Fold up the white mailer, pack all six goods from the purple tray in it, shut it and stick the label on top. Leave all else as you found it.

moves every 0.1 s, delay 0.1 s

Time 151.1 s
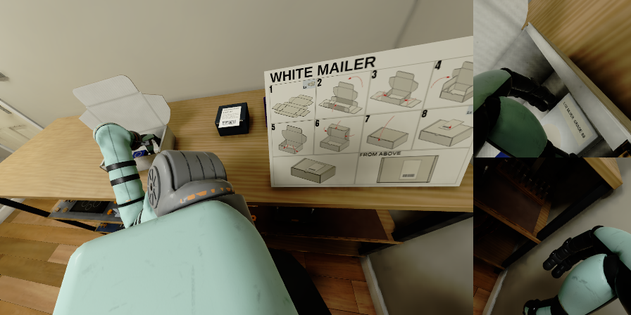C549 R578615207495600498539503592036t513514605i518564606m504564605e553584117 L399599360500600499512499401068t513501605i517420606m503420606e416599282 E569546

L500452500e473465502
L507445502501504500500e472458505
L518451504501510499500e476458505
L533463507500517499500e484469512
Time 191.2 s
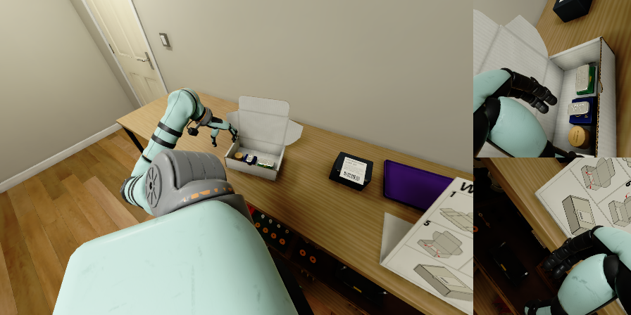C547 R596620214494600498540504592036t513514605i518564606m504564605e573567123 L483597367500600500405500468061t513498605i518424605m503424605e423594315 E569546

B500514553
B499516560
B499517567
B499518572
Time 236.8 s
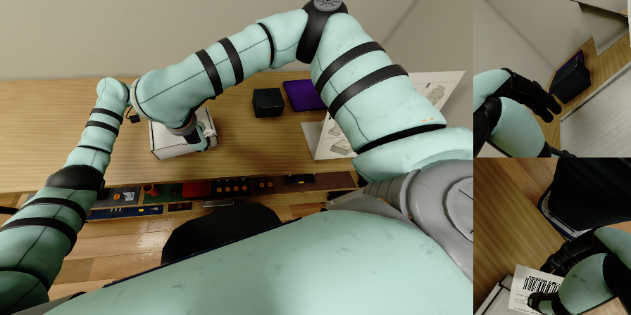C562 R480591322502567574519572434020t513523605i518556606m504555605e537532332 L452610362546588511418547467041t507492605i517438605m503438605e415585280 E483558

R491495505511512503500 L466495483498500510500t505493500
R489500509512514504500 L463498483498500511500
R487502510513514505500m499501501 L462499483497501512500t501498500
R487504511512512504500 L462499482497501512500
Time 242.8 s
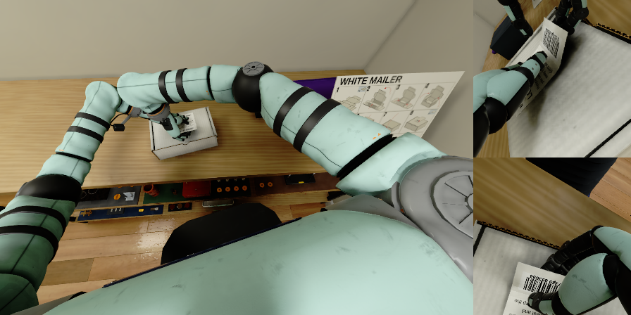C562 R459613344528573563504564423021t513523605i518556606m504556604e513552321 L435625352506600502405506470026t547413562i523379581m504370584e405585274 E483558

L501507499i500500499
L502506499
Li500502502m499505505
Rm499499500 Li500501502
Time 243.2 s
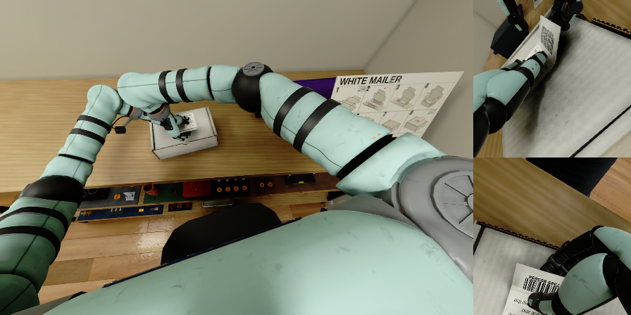C562 R459613344528573563504564423021t513523605i518556606m504556606e513552321 L435626352507600503405508470028t547413562i523377578m504367580e406586274 E483558

Lm500505506
Li500502503m500507509
L501504499i500503504m500508510
L501506499
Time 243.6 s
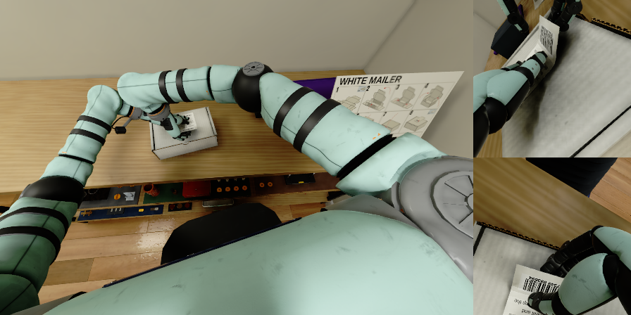C562 R459613344528573563504564423020t513523605i518556606m503555605e513552321 L435626352508600503405508470028t547413562i523377579m504367581e406586274 E483558

Rm501501500 L502507499
L502508499i500504505m499510511
L502508499m499511512
Li500505506m499512513
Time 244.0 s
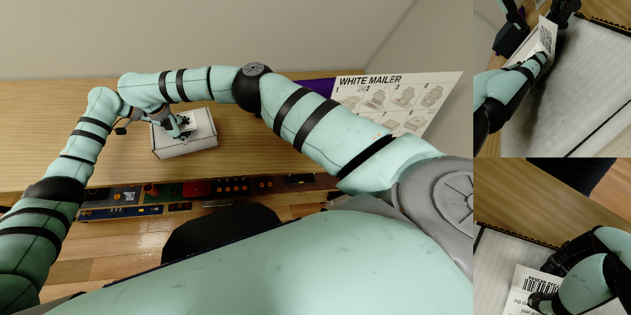C562 R459613344528573563504564423021t513523605i518556606m504556606e513552321 L435627352509599504405510470029t547413562i522376578m504367580e406586274 E483558

R503498498 Lm500512514
R504498495 Li500506506m500513514
R503498494 Li501506507m500513515
R503498495 Li500508508m500512514
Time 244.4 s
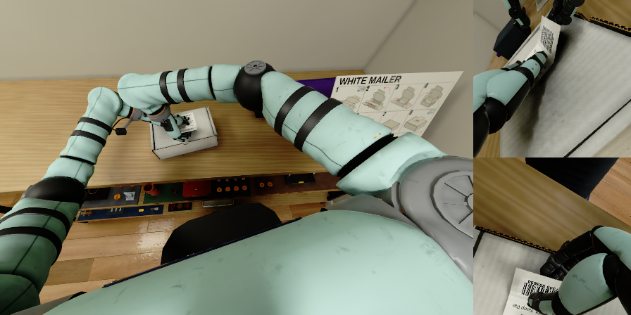C562 R460613343528573563504564424021t513523605i518556606m504556606e514552322 L435627352510599504405511470028t547413562i522377578m504367581e406587274 E483558

R503498495 Lm500513514
R503498494 Li500508508m500513515
R503498494 Lm500514515
R503498495 Lm500514515
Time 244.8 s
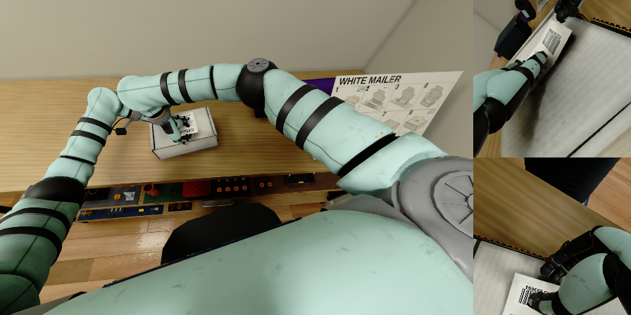C562 R461612340528573563504564424021t513523605i518556606m504556606e515551323 L435627352511599504405511470027t547413562i522378579m504368582e406587274 E483558

Lm500514515
Li501508508m500515515
R501499500
hold
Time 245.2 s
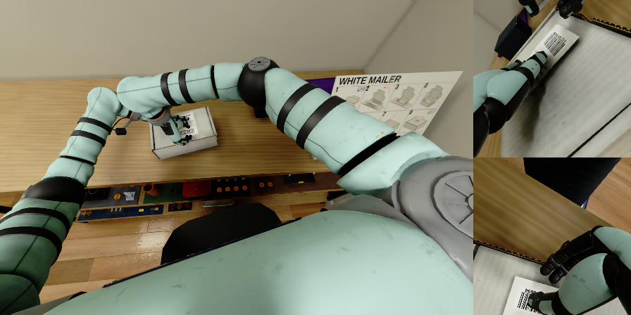C562 R461612339528573563504564424021t513523605i518556606m504556606e515551323 L435627352511599504405512470027t547413562i523379580m504368583e406587274 E483558

Lm500515515
Li500508508m500516515
R501499501
R501500502 Lm500517515
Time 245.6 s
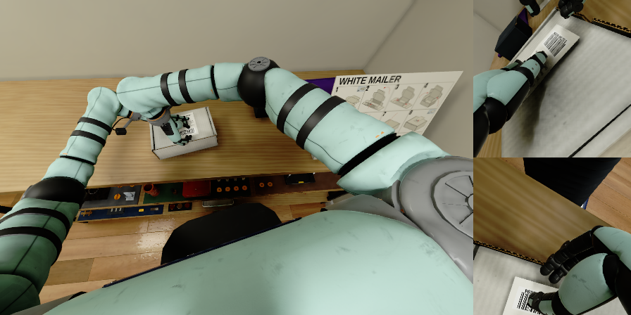C562 R461612339528573563504564423021t513523605i518556606m504556606e515551323 L435627352511599504405512470026t547413562i523379580m504369583e406587274 E483558

Li500508508m500519516
Li500508509
hold
hold
R505490492500499501500 L499501499i500507508m500519516
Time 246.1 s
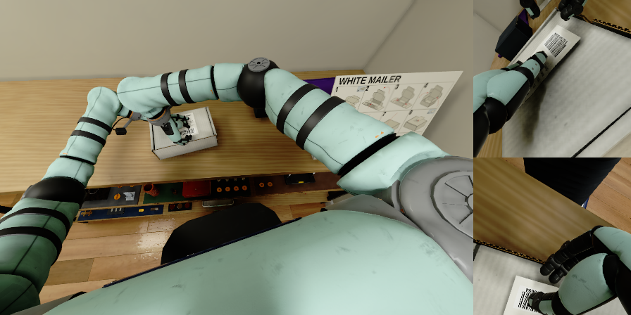C562 R461612340528573563504564423021t513523605i518556606m504556606e515551323 L435627352511599504405512470025t547413562i522380581m504370584e406587274 E483558

R510481485501497501500 L499493499
R516480482501495501500 L500488499m499519515
R521482479502492502500 L500486496i500503503m499517513
R527483478503489503500 L503489488i500497497m499512509
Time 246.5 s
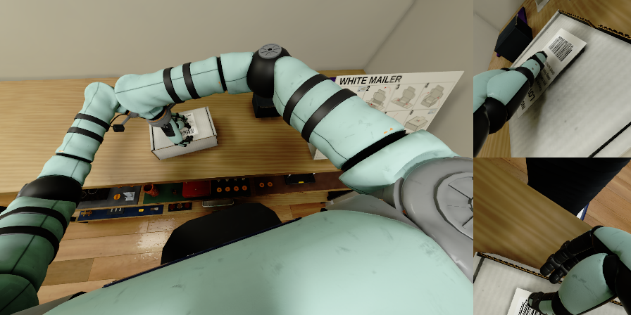C562 R465606334524572565506565425021t513523605i518556606m504556606e520546326 L435623352508600503405508470018t547413562i522385588m504378592e404585274 E483558

R532484479503487503500 L506496480i500493492m500508506
R534486483502488502500 L505506484m501503503
R534488489502490501500 L503513493i500497496m502501501
R534491497501493501500 L502519498i500501500m503500501
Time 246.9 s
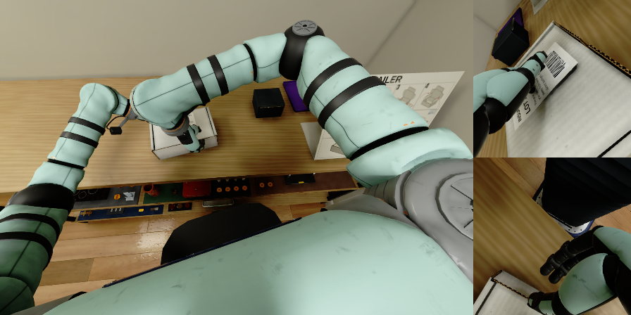C562 R477600326507570571516570430021t513523605i518556606m504556606e534540332 L436621347506600503405507469016t547413562i522382584m500386598e401587270 E483558

R534492505500495501500 L503522499m503501501
R535493512 L503518500i500497496m504503503
R535494516 L503511500m505503504
R534494517 L504503500i500498497m505504505
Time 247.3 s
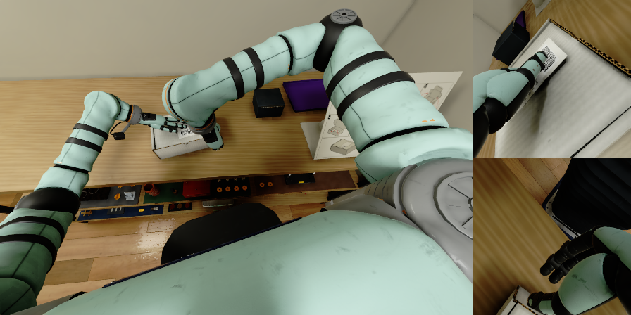C562 R491596327500569573521571433021t513523605i518556606m504556606e550537336 L436626347510599505406511469023t547413562i522381584m500373587e403589270 E483558

R534494517500500499500e537500499 L504494499i500499498m506505506
R534494516 L502488499i501499498m506506506
R531494513 L502486496i501500499m506506506
R519495507 L506489481i500500499
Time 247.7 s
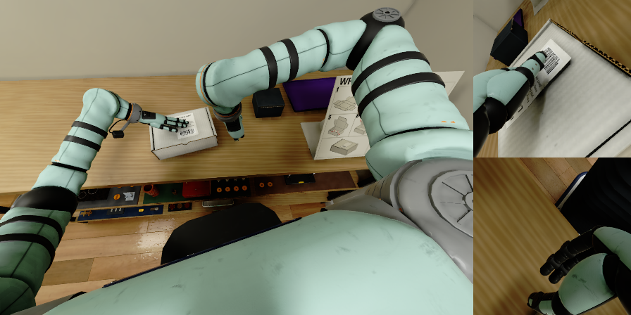C562 R506594334500569572521571432021t513523605i518556606m504556606e567536334 L436623346507600502405508469023t547413562i522381583m504374589e401588269 E483558

L509496469m498496496e491510480
L506506477i500500499
L501513491i500497496m497495494
L500516499
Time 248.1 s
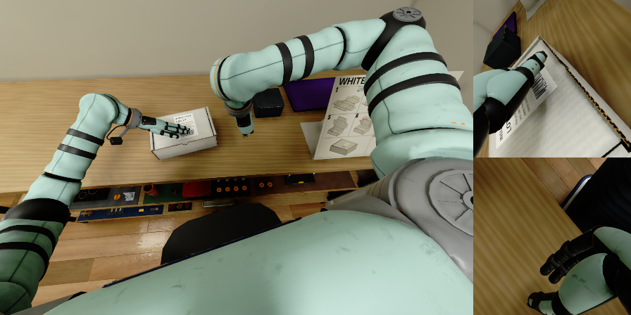C562 R510593336500569572521571433021t513523605i518556606m504556606e572536334 L439622338505600502405505469022t547413562i522383586m505374589e398591263 E483558

L501515500
L502511499m498501502
Li500500499m498503504
L502498500m499505506
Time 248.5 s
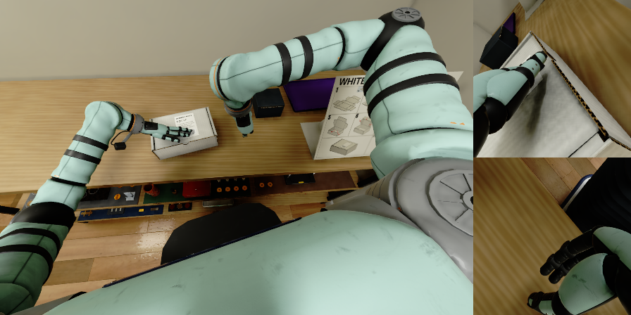C562 R510593337500569572522571433021t513523605i518556606m504556606e572536334 L439627338508600503405508470027t547413562i522379580m504367580e400593262 E483558

L502490501i501503503m499506507
L502485501i501500499
L500481498i500500499m499504504
L490476494i500500499m500500501
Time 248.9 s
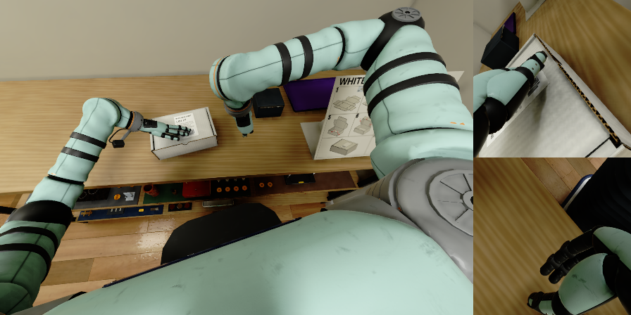C562 R510593336500569572521571432021t513523605i518556606m504556606e572536333 L439624338506600502405506470023t547413562i522382585m503372586e398591262 E483558

L479472490m501499499
L468475486i500497496
L460479484m500500499
L453483481m500501500e479488481
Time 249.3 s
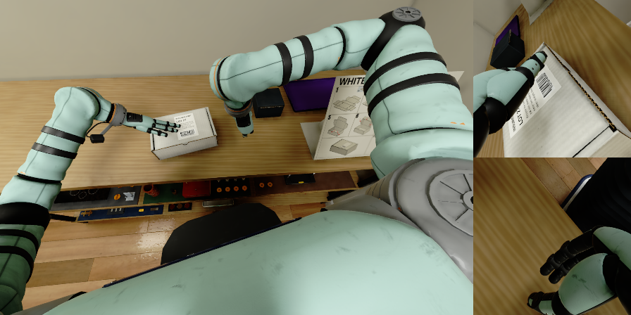C562 R510593336500569572522571433021t513523605i518556606m504556606e572536334 L430613334505600502405505470022t547413562i522383586m504373588e391585259 E483558

L448485478m500497497e480488477
L446487476
L450488477
L469492485m500500499
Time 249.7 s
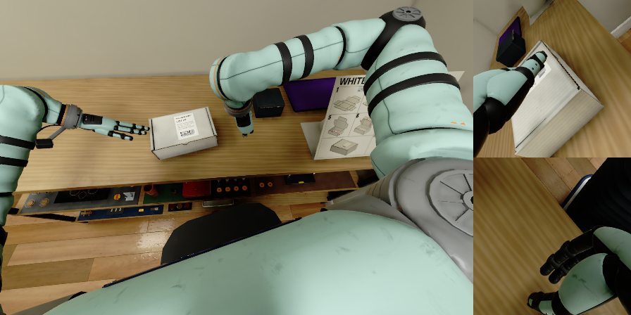C562 R510593336500569572522571433021t513523605i518556606m504556606e572536333 L408607325505600502405506470023t547413562i522382584m504373588e381579249 E483558

Lm500500499
R502499500 L500499500
Lm500501500
Lm500497496
